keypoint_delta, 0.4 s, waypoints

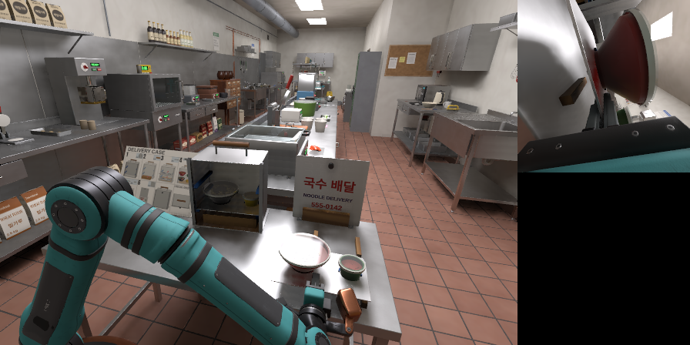R 171 570 607, 26 0 96, 0 -100 0, 3. Base. Camera 634, 0 36 93, 100 -1 0

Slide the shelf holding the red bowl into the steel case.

R364445561494491503494500502 B500500500
